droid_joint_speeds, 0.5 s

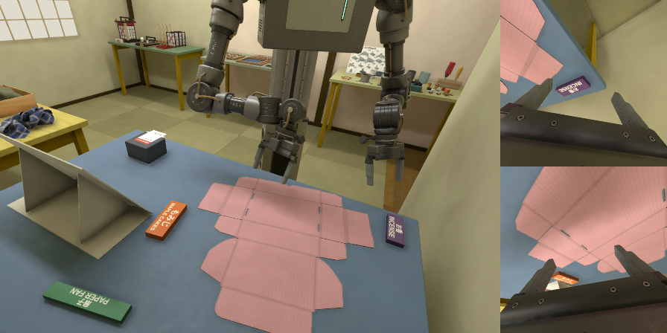R joints 17 21 -65 110 4 -107 106, 387 -155 121, 29 -31 -91, 74 68 0, 110. L joints -3 24 -33 115 5 -82 47, 416 235 111, 41 9 -91, -21 98 0, 110. Torso joints 933. Base. Camera 1054 -303 586, -83 10 -55, 8 99 6

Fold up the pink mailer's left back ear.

[0.00, 0.00, 0.00, 0.00, 0.00, 0.00, 0.00, 0.00, -0.01, 0.00, 0.00, 0.00, 0.00, 0.01, 0.00, 0.00, 0.000, 0.124, -0.012, -0.386]
